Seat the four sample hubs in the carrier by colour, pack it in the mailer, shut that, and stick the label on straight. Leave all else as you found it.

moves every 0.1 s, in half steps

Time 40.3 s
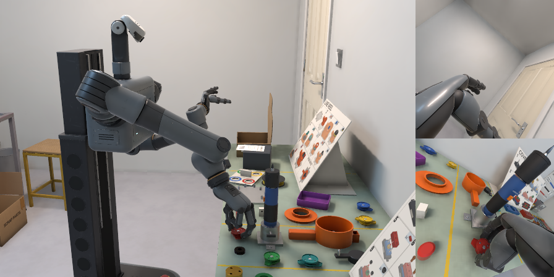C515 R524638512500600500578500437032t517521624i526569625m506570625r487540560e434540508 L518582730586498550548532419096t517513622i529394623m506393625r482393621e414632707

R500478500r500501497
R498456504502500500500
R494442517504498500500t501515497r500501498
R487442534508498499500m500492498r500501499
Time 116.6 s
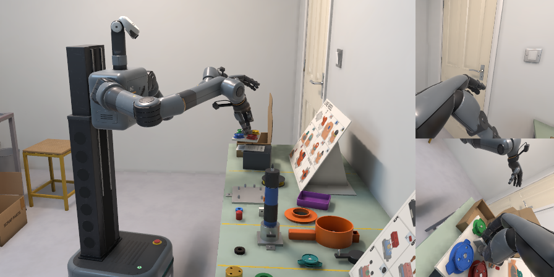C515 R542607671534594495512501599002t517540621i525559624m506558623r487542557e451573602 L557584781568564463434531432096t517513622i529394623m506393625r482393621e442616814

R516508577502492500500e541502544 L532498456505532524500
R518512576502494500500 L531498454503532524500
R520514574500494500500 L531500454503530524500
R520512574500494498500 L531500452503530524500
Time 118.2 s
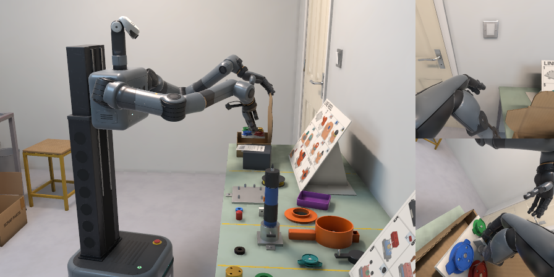C515 R552616711534594500499500600002t517540621i525559624m506558623r487542557e469575632 L568584761522581445405505470096t517513622i529394623m506393625r482393621e466597814

R500548498
R500556498t502518493m500489495r500501499
R500556500
R498550500500498498500
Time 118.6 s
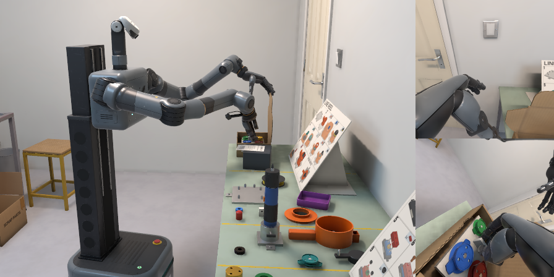C515 R552627710534594500499500600002t517540622i525559624m506558623r486543556e468581632 L569584761522581445405505470096t517513622i529394623m506393625r482393621e466597814

R498536500
R500522498
R500516500
R500514500t502512496i499493498m500493497
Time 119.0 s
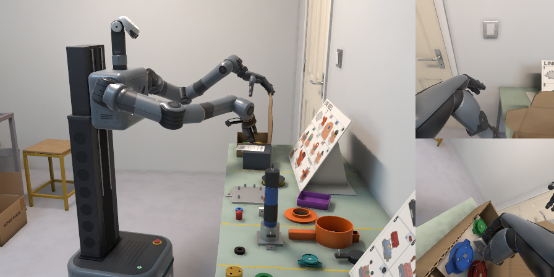C515 R552633710534594501498500600002t517540622i525559624m506558623r486543556e468584633 L569584761522581445405506470096t517513622i529394623m506393625r482393621e466597814

Rt500503499i500498499m500498499
Rt500499500i500501500m500501500
R498502500t500499500i500502500m500502500
Rt500498500i500502500m500502500
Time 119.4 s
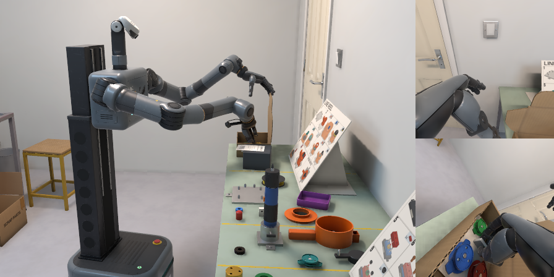C515 R552634710535594501498500600006t517538622i525561624m506559624r486543556e468584633 L568584761522581445405506470096t517513622i529394623m506393625r482393621e466597814

Rt500498500i500502500m500502500
Rt500493500i500505500m500505500r500499503
Rt500493501r500498506
Rt500493501i500502501m500504501r500498508
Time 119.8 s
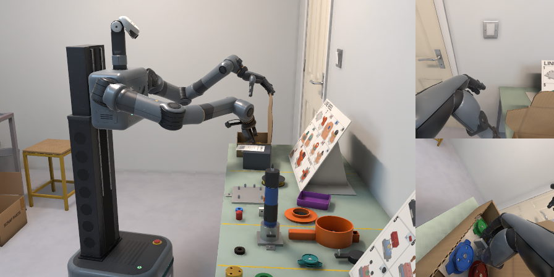C515 R552634710534594501498500600018t517531623i525566624m506564624r487541560e468584633 L568584761522581445405506470096t517513622i529394623m506393625r482393621e466597814

Rr500499506
Rr500500504
Rr500500503
hold
Ri500501500
Rt500499500
hold
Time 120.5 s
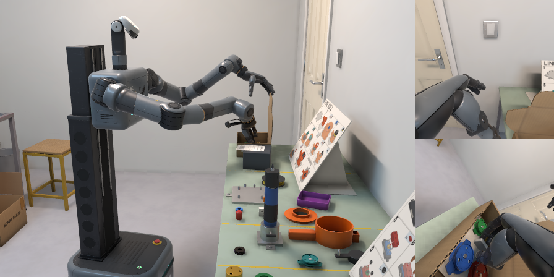C515 R552634710534594501498500600022t517528623i525566625m506566625r487540567e468584633 L568584761522581445405506470096t517513622i529394623m506393625r482393621e466597814

Lr500504501
Lr502523499
Lr505557482
Lr504559457
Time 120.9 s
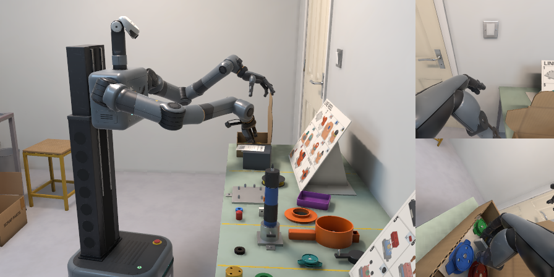C515 R552634710534594501498500600022t517527623i525566625m506566625r487540567e468584633 L568584761522581445405506470096t517513622i529394623m506393625r486437613e466597814

Lr502538452
hold
Lr500502488
Lr500500494
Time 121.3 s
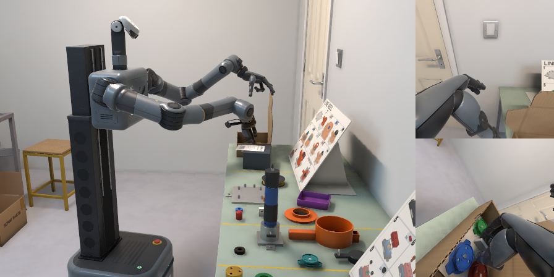C515 R552634710534594501498500600022t517527623i525566625m506566625r487540567e468584633 L568584761522581445405506470096t517513622i529394623m506393625r487461571e466597814

R500494500 Lt500496501i500503501m500504500r500499495
R500480500 Lt500491502i499509501m500509500
R500466500 Lt500490501i499511501m500512500
R498456500 Lt500488501i499512500m500512500
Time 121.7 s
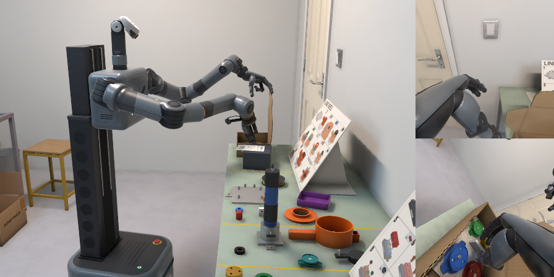C515 R552629710535594501498500600022t517527623i525566625m506566625r487540567e468583632 L569584761522581445405506470082t517503624i528405625m506404625r487460567e466597814

R496450498 Lt500488500i499511500m500512500
R492438499e505466487 Lt500489500i499511500m500512500
R490432501 Lt500488500i499511500m500512500
R490440501 Lt500488500i499511500m500512500
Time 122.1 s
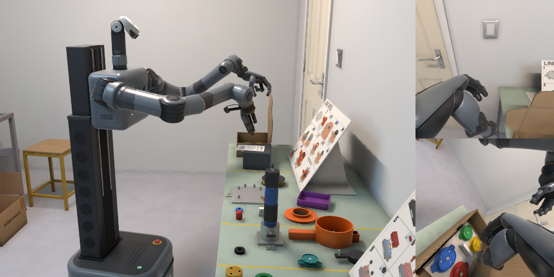C515 R550616710535594500498500600022t517527623i525566625m506566625r487540567e468577630 L568584761522581445405506470053t517489624i527419625m506419625r487460567e466597814

R494450499502504502500t500496500i500504500m500504500 Lt500489500i499510500m500507500
R497454492506514503500t500493500i501507500m500507500 Li500505500m500505500
R498454478510526503500 Lt500498500i500503500m500503500
R497460452516540502500 Lt500501500i500502500m500501500
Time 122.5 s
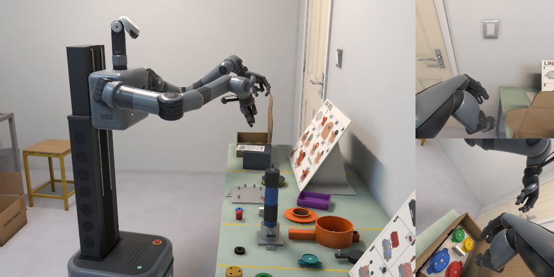C515 R550607707533594501512495599035t517521623i526573625m506572625r487540567e467573626 L569584761522581445405505470038t517481624i526426625m506426625r487460567e466597814

R496468428521550504500 Lt500494499i500505499m500504499r500500499
R497472418523554506500 Lt500499500i500501500m500501500r500500501
R497472416523554506500e452502431 Lt500499500i500499500r500500501
R495472418523554506500e451502437
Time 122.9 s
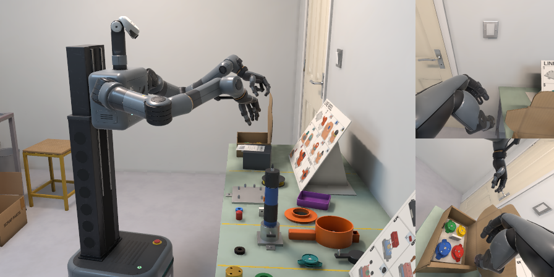C515 R549600690531595504550480584036t517521623i526573625m506573625r487540567e458574610 L569584761522581445405505470035t517479624i526428625m506427624r487460567e466597814

R495474420523552506500e452502445 L502500498500502502500
R495474418523554506500e453508453 L507500491500506504500
R499472420523554506500 L512500485501510506500
R504472427521554506500 L514500482501510508500
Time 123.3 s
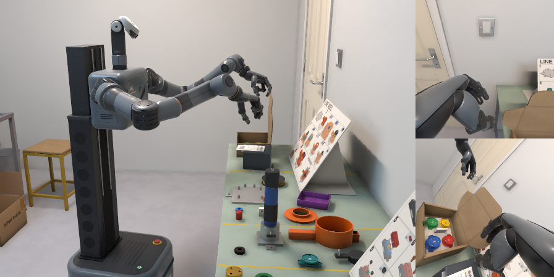C515 R548594673530595508579471554036t517521623i526573625m506573625r487540567e448576600 L570584758516581444403502475035t517479624i526427625m506427625r487460567e468596813

R512472440523552508500 L514500482501510510500
R524472459526546513500 L514500482501512508500
R533476474530540521500 L514498482501512508500
R543476491535534528500 L514502482501512508500
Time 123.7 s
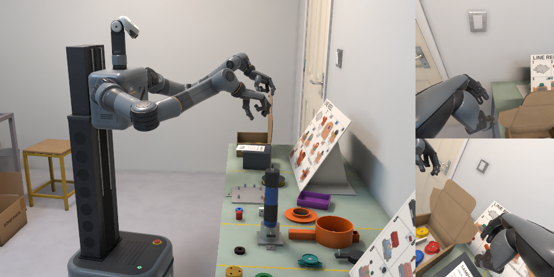C515 R553589665522596519595474519036t517521623i526573625m506573625r487540567e448576600 L573584754506583444402496483035t517479624i526427625m506427625r487460567e474593809

R550476501537532530500 L514502482501512508500
R557476510538532532500 L510506483501510508500
R558478514536530532500 L508508485501508506500
R552488517535530530500 L507512487500506504500
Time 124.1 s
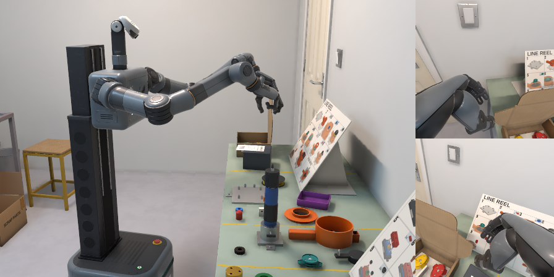C515 R565584668506590542600497493036t517521623i526573625m506573625r487540567e458573610 L575586751498583444401491490035t517479624i526427625m506427625r487460567e478590806

R541504512533528527500 L505514489500506504500
R525526505524520518500 L503514490500506504500
R510536499513512511500 L501512490
R500526498507506505500 L499506494500502502500
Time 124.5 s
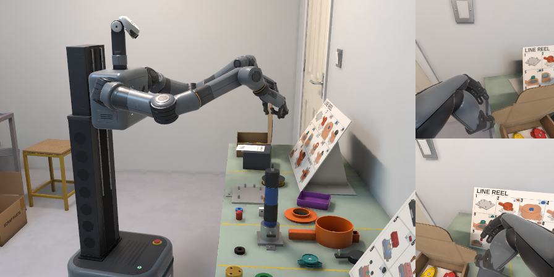C515 R569589670501583555597512480036t517521623i526573625m506573625r487540567e463574617 L575589749494583445401489493035t517479624i526427625m506427625r487460567e479591804

hold
hold
R500500500
R500506502t500504500i500495500m500496500 L502504498t500496500i500504500m500504500
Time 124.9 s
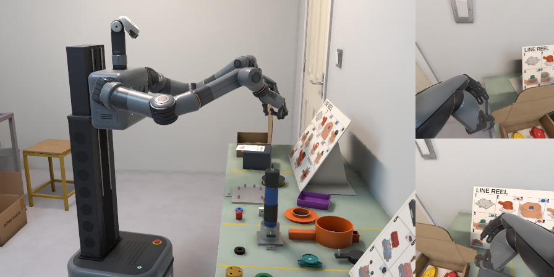C515 R569589670501583556597512480036t517521623i526573625m506573625r487540567e462575617 L575589749493583445401488494035t517479624i526427625m506427625r487460567e480590804

R501522514t500505500i499494500m500495500 L503524488500502500500t500495500i500505500m500505500
R501534526t500505500i499494500m500495500 L504540477t500495500i500505500m500505500
R501540528t500504500i499494500m500495500e503512506 L501544474t500496500i500505500m500505500
R501538526t500503500m500495500 L499540476t500496500i500505500m500505500
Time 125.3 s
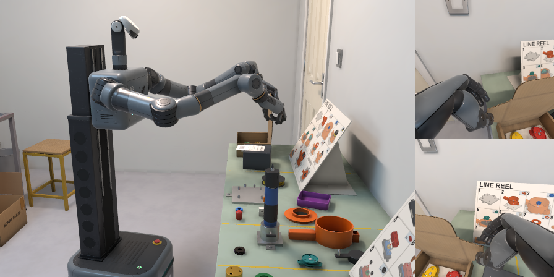C515 R570597675501583556597512480023t517526623i525565625m506566625r487540567e463577618 L576597744493583445401488495023t517473624i525434625m506434625r487460567e479594802

R500530522t500503500m500497500 L498532478t500501500i500501500m500501500
R500524516t500499500 L496524482t500496499i500503499m500502499r500500499
R499512508t500504499i500497499m500498499r500500499 Lt500498500i500501500m500501500
R500504502t500502500i500500499m500499500r500499500 Lt500496499i500502499m500502499
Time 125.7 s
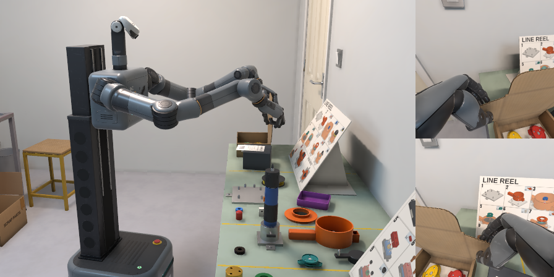C515 R570601678501583556597512480017t517529623i525562624m506563624r487540566e463579619 L575601742493583445401488495017t517470623i525437624m506436624r487460566e478596801

Rt500503499i500499499m500498499r500500499 L500498500t500492498i500504499m500504499r500500497
Rt500498500i500501500m500500501r500500501 Lt500498500i500502500m500502500r500500501
Rt500503501i500498501m500496501 Lt500499501i500502501m500503501r500500501
Rt500502501 Lt500500501i500502501m500503501
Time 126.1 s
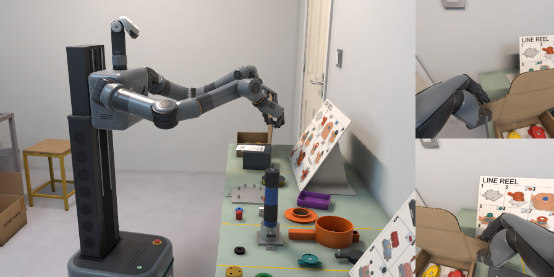C515 R570601678501583556597512480015t517530624i525562625m506561625r487540567e463579619 L575601742493583445401488495011t517467623i525439625m506439624r487460567e478596801

Rt500504500i500496500m500494499 Lt500498500i500504500m500504500
Rt500505500i499494500m500493499 Lt500496500i500505500m500505500
Rt500505500 Li500505500m500505500
Rt500504500i499495500m500495500 Lt500497500i500505500m500505500
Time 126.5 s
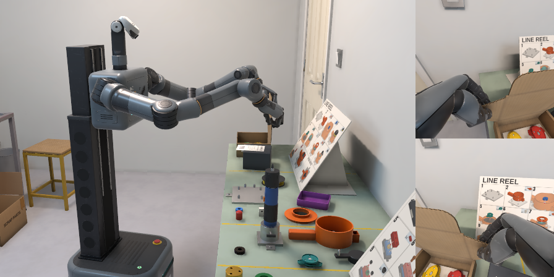C515 R570601678501583556597512480004t517535624i524556625m506555625r487540567e463579619 L575601742493583445401488495003t517464623i524445625m506444625r487460567e478596801

Rt500501500m500499500 Lt500500499i500501500m500501500
Rt500505498i500497499m500497498r500500499 Lt500495498i500502499m500502498r500500499
Rt501511496i500496498m500495497r500500497 Lt501490497i500503498m500504497r500500497
R498500500500504500500t501513495i500495497m500494496 L498500500500496500500t501488496i500504498m500506497
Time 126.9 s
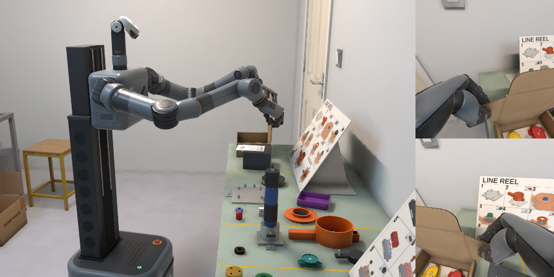C515 R570601678502583556597512480000t517537623i524552624m506554625r487540565e463579619 L575601741493583445401488494000t517462623i524447624m506445624r487460565e478596801

R492500501500514502500t501511496m500493496r500500497 L494500501498484500500r500500497
R488498501502526504500t501511497m500492497r500500497 L490500499498474502500t501490497i500504498r500500497
R486498501502534504500i500496499r500500497 L486500499498468504500r500500497
R486500503502536504500r500500497 L486500499499464506500i500504499r500500497
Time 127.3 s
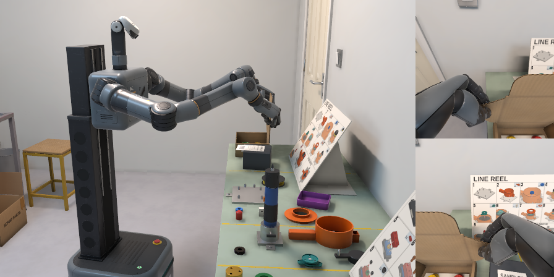C515 R568601678511582556591514461000t516537623i524551623m506555625r487540562e462581618 L573601741503582443404486475000t516462623i524448623m506444625r487460561e476598802

R487500505502538504500t502511496i500497499m500492496r500500497 L486500498499462506500
R487500507503538506500 L485502496498462504500t502490497i500503499m500507497r500499497
R485500510505536506500i500498499m500491495r500501497 L483502494497462506500e498506498
R481502514505536506500 L479502492495464507500
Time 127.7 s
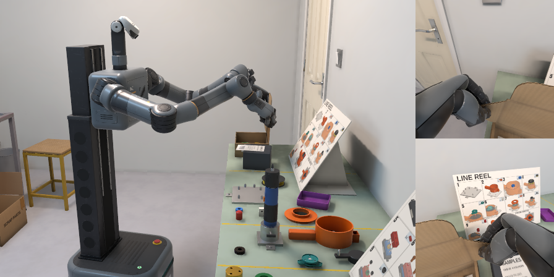C515 R565601678524582553576518438000t516537623i524551623m506555625r487541558e462583618 L571601741515582444415482450000t516462623i524448623m506444625r487459558e476600802

R480502516507536507500 L479502488495464507500t503490497i500502499m500508496r500499499
R480500520509534507500t504511497r500501499e507498513 L478502484493466509500
R482502524509528507500e508500515 L480502480493472509500
R485500526509520505500t502507498i500499500m500494498 L482502480493480507500t502494498i500502499m500505498
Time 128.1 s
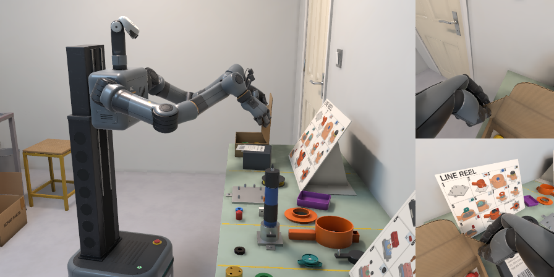C515 R561600682532580551559525423000t517537623i524552623m506554624r487542557e463583621 L567601738524580445430475433000t517462623i524447624m506445624r487458557e476602799

R487500526509510505500t500502499i500499500m500499500 L484502478493488507500t500499500i500501500m500501500
R489500527506504503500t499499500i500499500m500502501r500499501 L486500477494496505500t499501500i500501500m500498501
R489498527t499499499i500500499m500503500 L486498477t499501500i500500499m500497501
R489496527502494502500t499498500i500500499m500504500 L486498477498506502500t499502499i500500499m500496500
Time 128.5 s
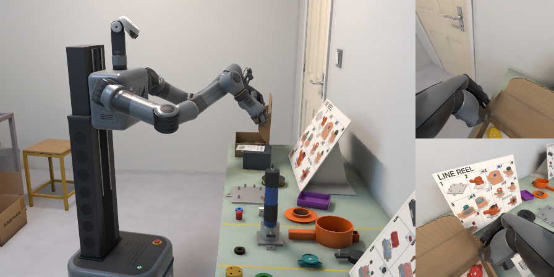C515 R559600685533579552555528422005t516535623i524557625m506556625r487541558e463584623 L563600735525579444433472431005t516464623i524443624m506443625r487458557e477603797

R489496529500490502500t499498500i500499499m500504500 L488498477498508502500t500502500i500500499m500496500
R491496527500488502500t500494500i500504499m500508500r500500502 L489496475500510500500t500507500i500496499m500493500r500501503
R495498529502486500500t500491500i501507499m500509500r500499505 L491498473500514500500t500509500i501493499m500492500r500501505
R496494523502484500500t500496500i500501498m500503500r500499506 L494494481500518500500t500505500i500498499m500497500r500502506
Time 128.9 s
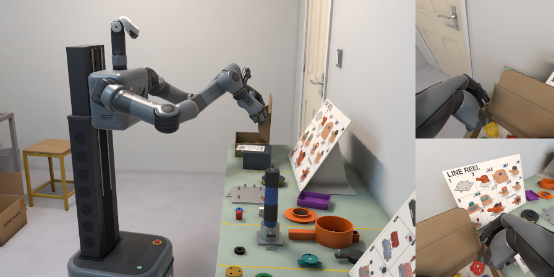C515 R558599690529579554561528426023t516527623i525567625m506565624r487540561e464584624 L561600731521579442429471436022t516473623i525433624m506435624r487459561e478604796

R494482501500484500500t501494500i500504499m500506500r500500505 L494482503500518500500t500507500i501495499m500494500r500501505
R490468481498484498500t501495500i501505499m500507500r500500504 L493468525502516498500i501494499m500494500r500501504
R484458467498484498500t500496500i501506499 L492458537504516498500m500494500r500500503
R488454463496482498500t500500501i500502499m500502500r500500502 L496458539504520496500i500496500
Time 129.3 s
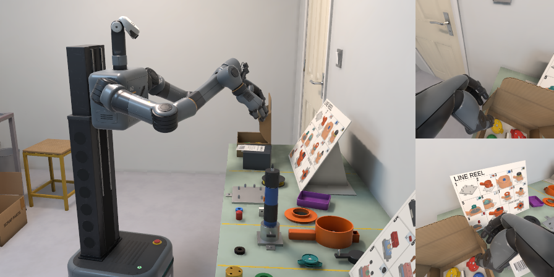C515 R555592685524579556569527433034t517522624i526574624m506571625r487540566e462583620 L560593736515580441422473444034t516478623i526426624m506429625r487460566e477601799

R501452470490478497500t500501500i500499500 L505470530505526493500i500499500
R516448482485476496500i500497501e505458493 L514486521509530489500i500502501
R527448493483472494500 L519494510511532487500
R532446499479470494500i500498501 L519496506511534487500
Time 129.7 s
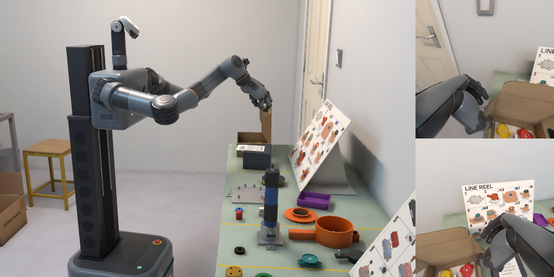C515 R559582682516585551582517445031t517523624i526571624m506570624r487540567e463575618 L563590740508583444409483462034t516478623i526427625m506428625r487460566e476599803

R534448502479472494500 L521496504509534487500
R533450507479472492500i500499500 L523498504509534487500i500501500
R530456513479472492500 L523500504511534487500
R527462523479472492500 L523500504511534487500
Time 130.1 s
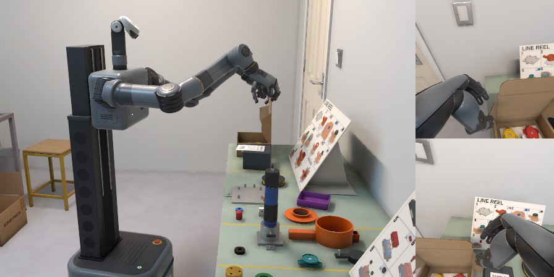C515 R564573683511591541591507459031t517523623i526570625m506570624r487540567e467565624 L567590741503586448402493483033t516478623i526428625m506428625r487460566e476597804

R524472540479472492500 L522498502511534487500
R522480558479470492500 L522498502509534487500
R518490575479470494500 L523500504509534487500
R515498581481474494500 L523500504510534485500
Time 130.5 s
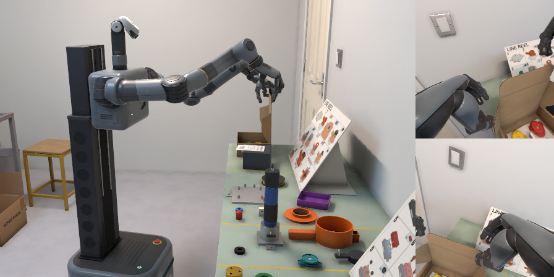C515 R570569696507596527598497482030t517523623i526570625m506570624r487540567e471559636 L572590742499589455401504511033t516478623i526428625m506428625r487460566e478594803

R510502573483478494500 L523498504510534485500
R506500554487482493500 L520498502509532487500
R503500528 L518498500509530489500
L514498501507524489500
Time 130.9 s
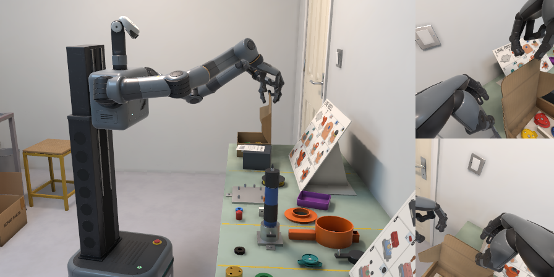C515 R571569706508598520600493493030t517523623i526570625m506570624r487540567e473556646 L576590742497593462407511534033t516478623i526428625m506428625r487460566e482591801

R500500498 L508498499
R498500498500500500500 L502500500502502498500
hold
hold
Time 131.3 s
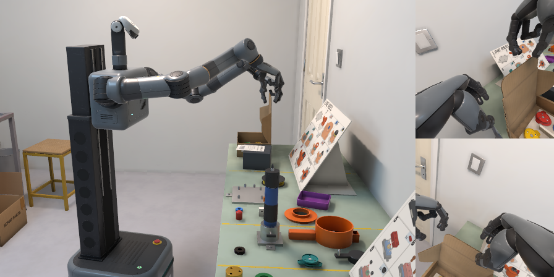C515 R571569706508598520600493493030t517523623i526570625m506570624r487540567e473556646 L577590742498593463408513537033t516478623i526428625m506428625r487460566e482590800

R500512502500502502500t500503500i500497500m500496500e500496500
R500524504501502506500t500505500i500496500m500495500
R501530506501502506500i500496500m500495500
R501532508501500506500t499500500i500501500m500499500
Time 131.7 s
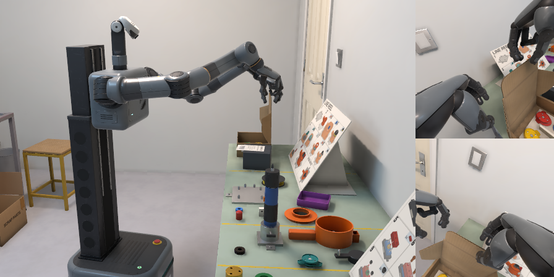C515 R571574707505598520600496492022t517528623i525566625m506565625r487540567e473556647 L577590742498593463408513537033t516478623i526428625m506428625r487460566e482591800

R503530508501500506500t500505499i500497499m500498499r500500499
R503526506501500506500t500501500i500498500m500499500r500500501
R500516502t501504499m500498499r500500499
Rt501510497i500495499m500494498r500500498
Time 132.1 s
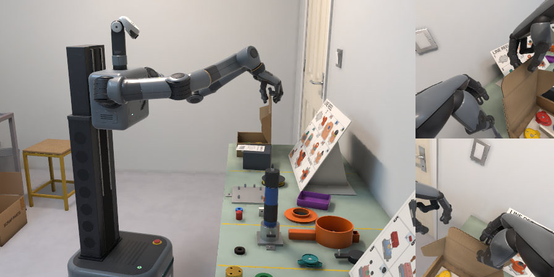C515 R571579708502598521600500492018t517530623i525565624m506564624r487540567e474558649 L577590742498593463408513537033t516478623i526428625m506428625r487460566e482591800

Rt500501500i500499500m500499500r500499500
R500498500t500504499i500498499m500499500r500500499
Rt499495502i500501501m500501502r500500501
Rt500500502i500498501m500497501
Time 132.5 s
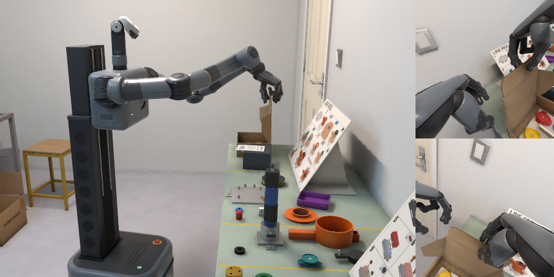C515 R571579708502598521600500492013t517533623i525563624m506562624r487540566e474558649 L577590742498593463408513537033t516478623i526428625m506428625r487460566e482591800

Ri500498501
Rt500504500i500495500m500495500r500500501
Rt500506500i499494500m500495500
Rt500506500i499494500m500495500
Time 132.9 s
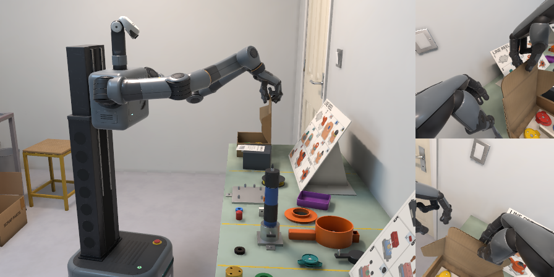C515 R571579708502598521600500492004t517537624i524557625m506556625r487540567e474558649 L577590742498593463408513537033t516478623i526428625m506428625r487460566e482591800

Rt500505500i499494500m500495500
R498500500i500497499m500499499
R494500501499500488500t501509497i500495498m500496498r500500498
R488502501497500476500t502517493i499493497m500493496r500500497
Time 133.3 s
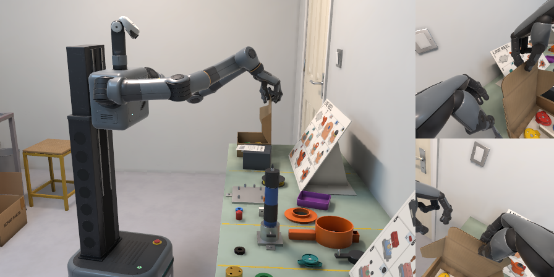C515 R571579708508598520599494492000t517539624i524554625m506555625r487540566e473559647 L577590743498593463408513537033t516478623i526428625m506428625r487460566e482591800

R482504500499500468500t503521491i499490496m500490495r500500497
R480504500498500466500r500500497
R480506500496500466500i499488495m500489495r500500497
R480508502496500464500r500500497
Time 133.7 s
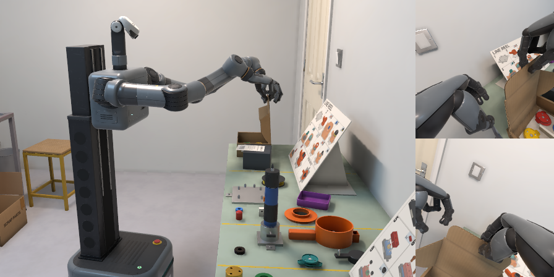C515 R567579708532593518595469492000t517540623i524554625m506554624r487540562e471567635 L577590742498593463408513537033t516478623i526428625m506428625r487460566e482591800

R480512502498500464500r500500497e486530459
R480516502498500464500
R480520502496500464500r500501497
R482524502496500466500
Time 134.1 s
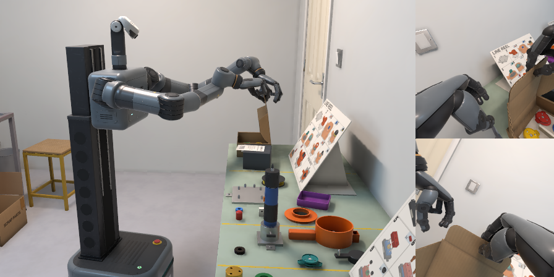C515 R563580708557581516582444493000t517541623i524555625m506554625r487541558e468574627 L577589742498593463408513537033t516478623i526428625m506428625r487460566e482590800

R484530502496500466500
R486536501497500468500m500489494r500501499
R490540501497500472500
R496542502498500478500t501512496i499489496m500491496
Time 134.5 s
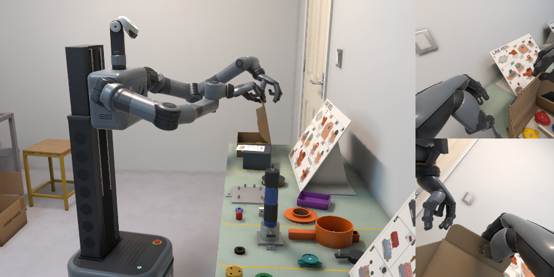C515 R559582708574565515566425495000t517543622i524557625m506556625r487542557e465583624 L576589742498593463408513537033t516478623i526428625m506428625r487460566e482590800

R504538502499500488500t500503499i500495499m500496499
Rt500498501i500499500m500499500r500499500 L506504501
Rt500496501i500499499m500499499
Rt500496500i500500499m500500499
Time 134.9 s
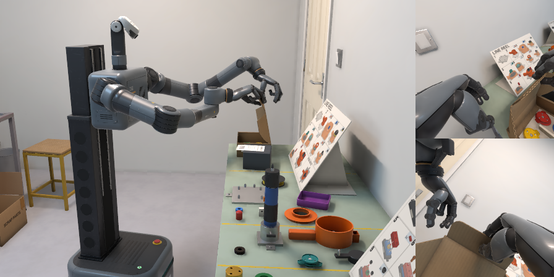C515 R559584709577562515563423495001t517541623i525559626m506558626r487541557e464586624 L577589742498593463408513537033t516478623i526428625m506428625r487460566e482590800

Rt500497500i500501499m500501499
R508516499t500494500i500504499m500505499r500500502
Rt500489501i501509499m500510499r500500504
Ri501508499m500510499r500499505
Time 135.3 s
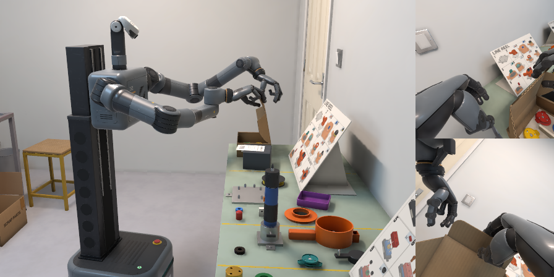C515 R559585709577562514563423495017t517532623i525566625m506565625r487542561e464586624 L577589742498593463408513537033t516478623i526428625m506428625r487460566e482590800

Rm500504499r500500505
Rt500497500i500499500r500500505
Rm500498500r500499505
Ri500495500r500499504
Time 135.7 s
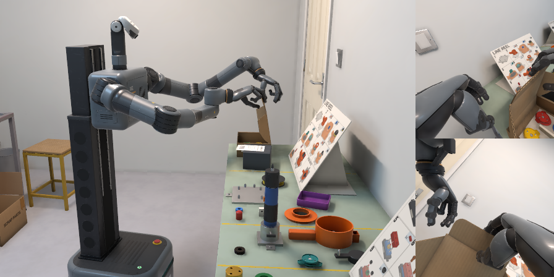C515 R560585709577562515563423495025t517528623i526571625m506568625r487541568e464586624 L577589742498593463408513537033t516478623i526428625m506428625r487460566e482590800

R502516500500500504500i499494499m500497500r500499503e500498498
R498524500i499493499e500500498
R496532500501500506500i499492499m500496500
R498538500501500508500i499491499r500500501
